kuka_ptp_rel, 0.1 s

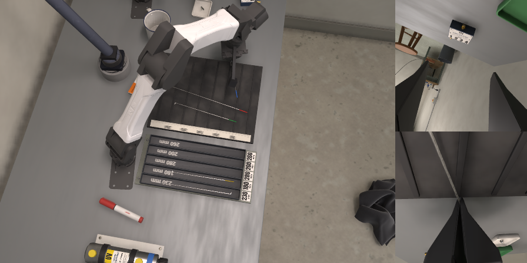R joints 44 39 76 52 70 -52, 374 41 9, -8 39 -92, -99 -16 2, 0. L joints -3 -41 139 37 87 9, 301 296 123, 72 -2 -70, -12 98 -15, 75. Camera 303 -595 1032, -2 35 -94, 100 4 -1

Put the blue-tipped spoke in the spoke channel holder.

R: PTP_REL {A1 -0.10, A2 -4.24, A3 3.02, A4 -0.99, A5 1.54, A6 5.59}
R: GRIP(0.1)
